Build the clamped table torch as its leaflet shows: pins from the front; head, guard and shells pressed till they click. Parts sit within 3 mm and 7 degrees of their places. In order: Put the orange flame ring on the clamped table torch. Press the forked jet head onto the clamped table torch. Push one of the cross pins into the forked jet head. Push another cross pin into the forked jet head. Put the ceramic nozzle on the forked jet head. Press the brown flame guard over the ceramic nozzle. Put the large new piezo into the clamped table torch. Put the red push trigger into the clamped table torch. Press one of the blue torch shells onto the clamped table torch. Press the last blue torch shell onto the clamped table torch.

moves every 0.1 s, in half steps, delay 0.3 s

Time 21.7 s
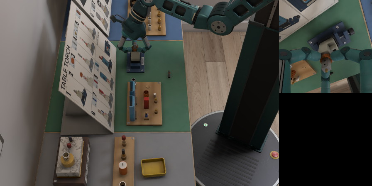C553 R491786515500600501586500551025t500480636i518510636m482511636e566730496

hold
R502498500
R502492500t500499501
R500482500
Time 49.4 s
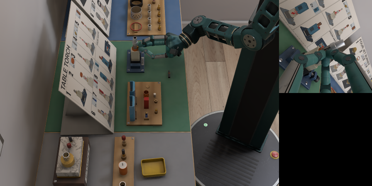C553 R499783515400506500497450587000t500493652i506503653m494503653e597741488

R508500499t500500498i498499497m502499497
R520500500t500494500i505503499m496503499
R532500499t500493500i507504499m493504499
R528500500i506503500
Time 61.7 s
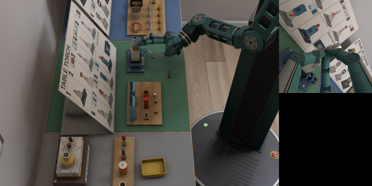C553 R498780514400506500497450587007t500488652i510506651m489506652e597741487

Ri503502501
R510498501
R518498502
R514500501t500499501i500500501m500500501
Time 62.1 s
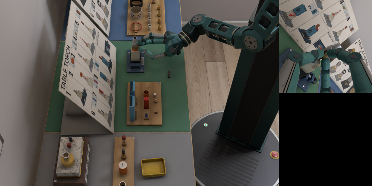C553 R498780514400506500497450587010t500487651i511507651m488507651e597741487

R506500499500500502500t500498501m499500501
hold
hold
Rt500502500i498499500m502499500
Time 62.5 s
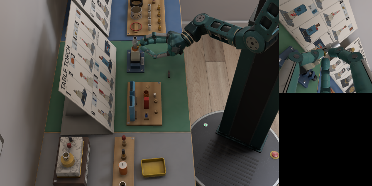C553 R500780515400505500497450586012t500486652i513508652m488507652e599741486

Rt500505500i496498500m504498500
R500500500i496498500
Rt500505500i496497500m504498500
Rt500505500i495497500m504498500
Rm504498500
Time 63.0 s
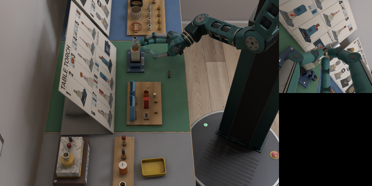C553 R500780515400505500497450587008t500488652i511506653m489506652e599741486

Rt500504500i495497500m504498500
R496500500t500507496i490494494m509495495
R492500501t500509496i489493493m511494494
R490500501t500510495i487493492m512493493
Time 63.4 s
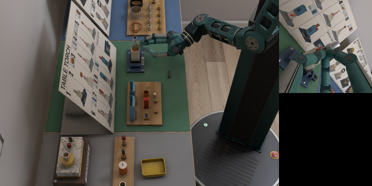C553 R500780515400505500497450587000t500492653i508504654m492504653e599741486

R490500501t500511495i487492492m512493493
Rt500511494i486492491m513492492
R496498500t500510495i488493493m511494493
Rt500507496i491495495m508495495
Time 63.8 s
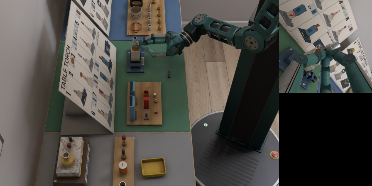C553 R499780515400505500497450587000t500493653i506504653m494504653e598741487

hold
R498500500t500507497
R504500500t500504498i495497496m505497497
R512500501t500497499i502501498m498501499
R524500500t500492499i506504499m494503500
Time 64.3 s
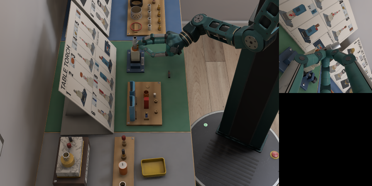C553 R499780515400505500497450587000t500493653i506504653m493504653e598741487

R532500499m494504500
R524500498
hold
R500500500
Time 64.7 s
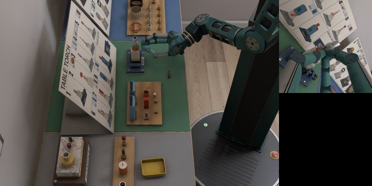C553 R503780515400505500497450587009t500487652i511506652m489506652e600742485

hold
hold
hold
R514498481510498495500t500498500i502501500m499501500
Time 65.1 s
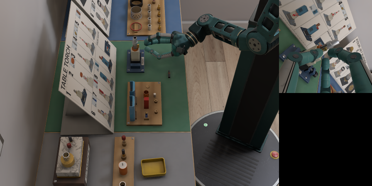C553 R504780515400505500497450587013t500485652i513507652m487508653e601742484

R525498462523496488500
R522504450546492476500
R510506449565486466500
R504504455575480463500
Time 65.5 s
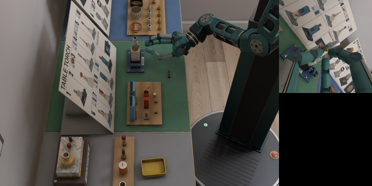C553 R507780509401512498492440580016t500483652i514508652m486508653e605742480

R503504464577474461500
R501506470575468461500
R500504474571462462500
R498504474567456462500
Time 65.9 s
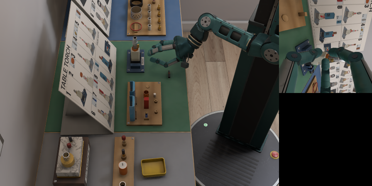C553 R509782501407536497466415541017t500483652i515508652m486508653e612742474

R498504472565452462500
R498506472561446464500
R498506472559442465500
R500506474553438465500
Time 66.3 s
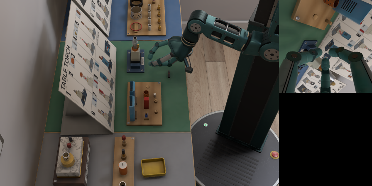C553 R509784495422562494439423482017t500483652i515508652m486508653e606742478

R500504472547432464500
R498506472541428464500
R497508470537426467500
R499510468531424467500
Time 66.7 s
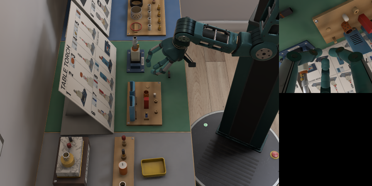C553 R509785489444583492446456428017t500483652i515508652m486508653e597742478

R499510466525422468500
R499512462519418470500
R500516458513420471500
R502526454508436475500
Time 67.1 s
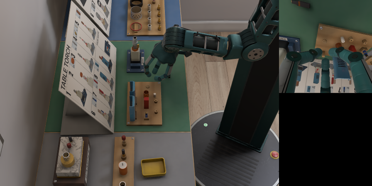C553 R510788482472596490488486402017t500483652i515508652m486508653e589740476

R500532456503456484500
R502528472499478492500
R501514490500492498500
hold
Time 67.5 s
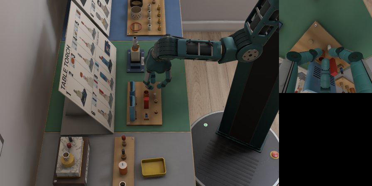C553 R510793472496599489533491406017t500483652i515508652m486508653e584739474

hold
R500500500
hold
R500502500
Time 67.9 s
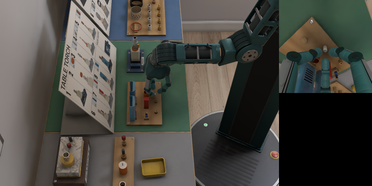C553 R511795471497599488537490407017t500483652i515508652m486508653e584739473

R500510500
R500518500
R500522500
R500520500
R500514500
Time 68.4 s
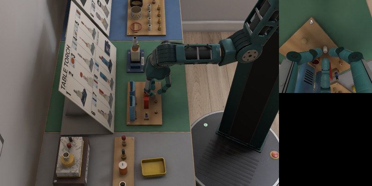C553 R511797471497599488537490407017t500483652i515508652m486508653e584739473

R500510500
hold
hold
hold
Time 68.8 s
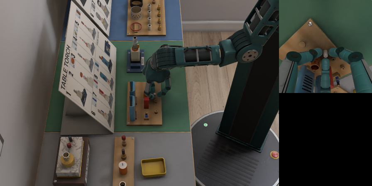C553 R510800471497599488537490407017t500483652i515508652m486508653e584739473

Rt500504500i496498500m505497500
hold
Rt500504500i496498500
Rt500504500i496497500m505497499
Rt500504500i496497500m505497499
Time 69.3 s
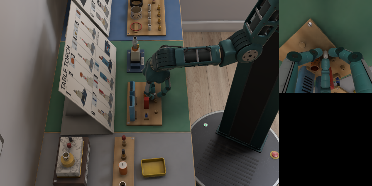C553 R510800471497599488536490407012t500486652i512507653m488507653e584739473

Rt500501500i498499499m502499499
Rt500503498i494497496m506496496
Rt500506496i491495494m509495494
R500498498i492495495
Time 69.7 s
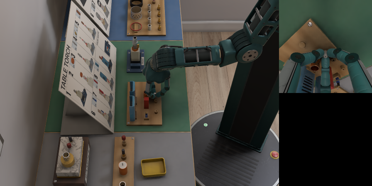C553 R510800471497599488536490407007t500488653i511506653m491505653e584739473

R500494498
R500490500
R500486500m507496496
R500482500
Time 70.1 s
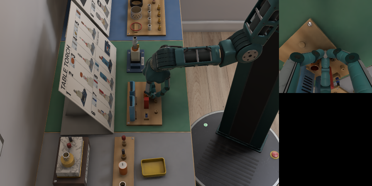C553 R510800471497599488537490407005t500488652i510506652m492505652e584739473

R500480500
R500484500
hold
hold
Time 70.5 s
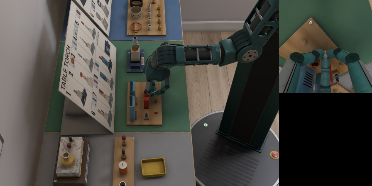C553 R510796471497599488536490407005t500488652i510506652m491505652e584739473

hold
R493478513500502500500
R487456529500502502500
R480442552501506514500
R476440568504510528500
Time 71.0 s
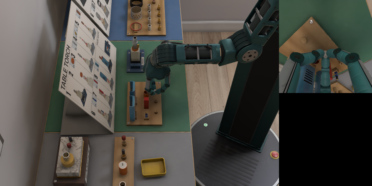C553 R510795471497599488536490407005t500488652i510506652m491505652e583739473

R473440577507514537500
R471440577511514535500
R467440579509514509500
R461442580504516480500
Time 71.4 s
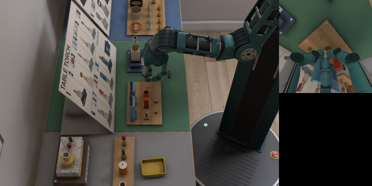C553 R505783483482598491532497405005t500488652i510506652m491505652e586740476

R455444580499514462500
R457448578496510458500
R466458571498506472500
R477474558501502488500
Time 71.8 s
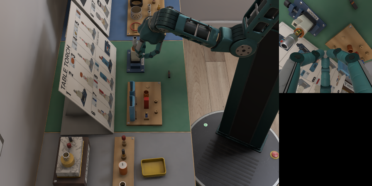C553 R497769502485599497521500402005t500488652i510506652m491505652e570734481

R491490533
R499500508
hold
hold
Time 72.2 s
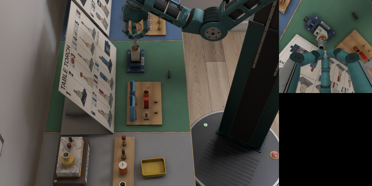C553 R491763514499600496518496402005t500488652i510506652m491505652e557725487

R498502500
hold
hold
hold
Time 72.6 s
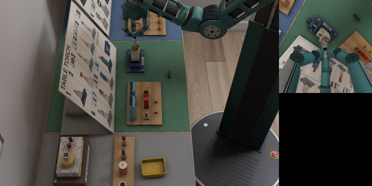C553 R491763514499600497518497402005t500488652i510506652m491505652e557726487

hold
R502500500
hold
R500500500
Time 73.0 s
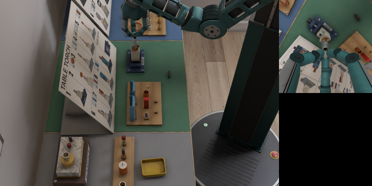C553 R491763515498600497518497402005t500488652i510506652m491505652e557726487

hold
hold
R502502500
R502504502
R502508502
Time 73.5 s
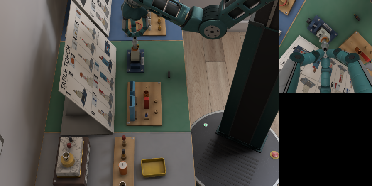C553 R491763514498600497518497402005t500488652i510506652m491505652e557726487

R500508500
R500510500
R500510500
Ri493494495
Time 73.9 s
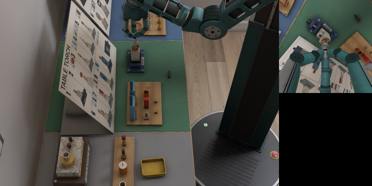C553 R492765515499600497518497402005t500488652i510506652m491505652e558726487

Ri493494495
Ri493494495
Ri493494496m506495496
Ri493494496m506495496
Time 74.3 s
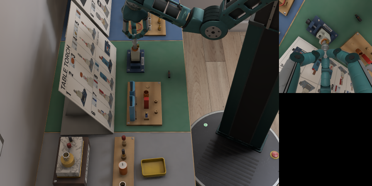C553 R492766515498600497518497402005t500488652i510506652m491505652e558726487

R502504500i493494496m506495496
R500508500i493494495m506495496
Ri493494496m506495497
Ri493494496m506495497
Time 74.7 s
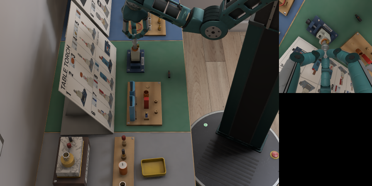C553 R492766515498600497518497402005t500488652i510506652m491505652e558726487

Ri493494496m506495496
Ri493494496m507495496
Rt500504498i495496497m505496497
Rt500501499i498499499m502499499
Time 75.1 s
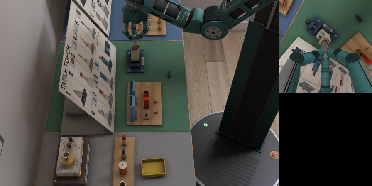C553 R492767515498600497518497402005t500488652i510506652m491505652e558726487

Rt500499500i501500500m499500500
Rt500499500i501501500m499501500
Rt500498500i502501500m498501500
Rt500498500i502501500m498501500
Rt500496500i503502500m497502500
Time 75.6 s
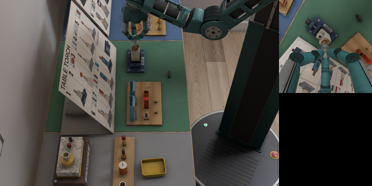C553 R492767515498600497518497402008t500487652i511506652m490506653e558726487

Rt500498500m495503500
Rt500498500
hold
R502498500i501501500
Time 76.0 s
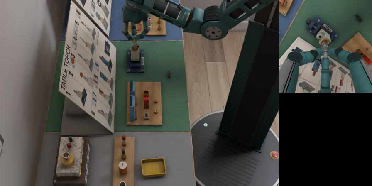C553 R492767515498600497518497402015t500484652i514508652m487507652e558726487

R502492500
R500482500
R500470500
R500466500
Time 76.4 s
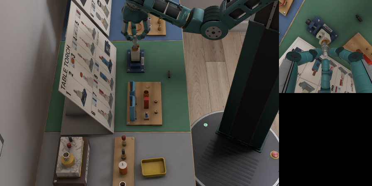C553 R492767515498600497518497402018t500483652i515509652m484509652e558727487

R500478500
R500492500
hold
hold
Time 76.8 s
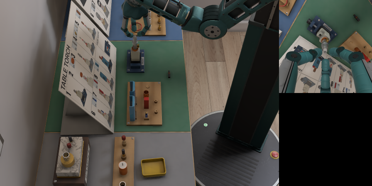C553 R492761515498600497518497402019t500483652i515509652m484509652e557725487

hold
hold
R498500500
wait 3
R506500479t500495500i504502500m497502500
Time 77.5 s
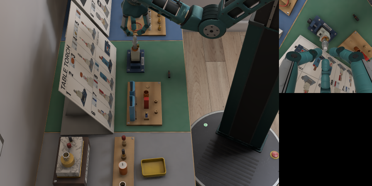C553 R492761515498600497518497402019t500483652i515509652m484509652e556725487

R512504455502498504500
R518520430506492518500
R523536418509486533500
R528546411511478539500
R528546411509474533500
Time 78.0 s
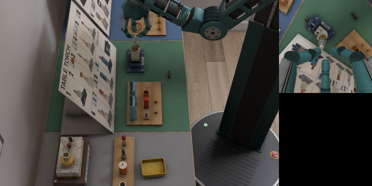C553 R493761509496600498519499402025t500479652i518510652m482510652e562729483

R520546414504474504500
R515550418500474474500
R509558419498478460500
R509564423498482460500
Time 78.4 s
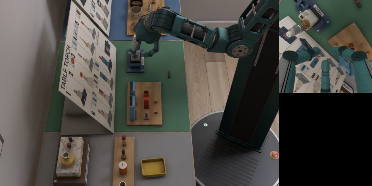C553 R498771490473596502534512407027t500478652i519511652m481511653e582738475

R511566443500488474500
R511562467
R509542485
R504518498
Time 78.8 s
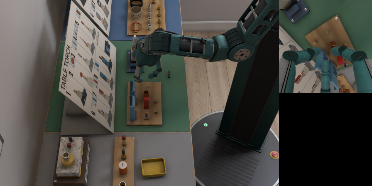C553 R501784473499600500549501413027t500478652i519511652m481511653e575736471

R498506502
hold
hold
hold
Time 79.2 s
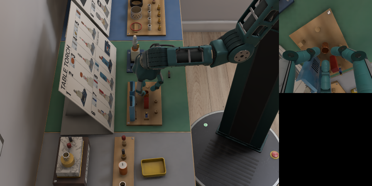C553 R503791470500600500550500413027t500478652i519511652m481511653e575736470

hold
hold
hold
R502500500
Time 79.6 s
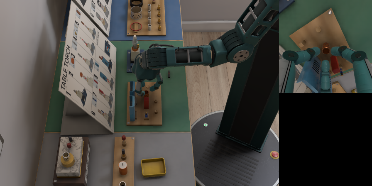C553 R502792470500600500550500413027t500478652i519511652m481511653e575736470

hold
hold
R500498500
hold
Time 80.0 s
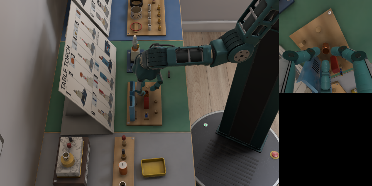C553 R502791471500600500550500413027t500478652i519511652m481511653e576736470

R500506500
R500518500
R500524500
R500524500
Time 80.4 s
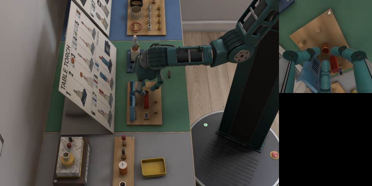C553 R502792471500600500550500413027t500478652i519511652m481511653e576736470

R500520500
R500514500
R500508500
R500504500
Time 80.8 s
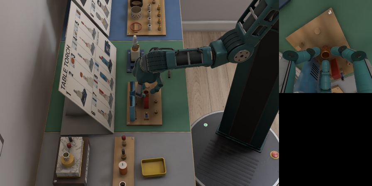C553 R502797471500600500550500413027t500478652i519511652m481511653e576736470

hold
hold
hold
Rt500504500i496498500m504497500
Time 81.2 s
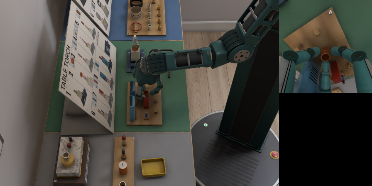C553 R502798471500600500550500413027t500478652i519511652m481511653e575736470

hold
Ri496498500
Rt500504501i496497500m505497500
Rt500504501i496497500m505497500
Rt500502501i499500500m501500500
Rt500508495i488493493m512493492
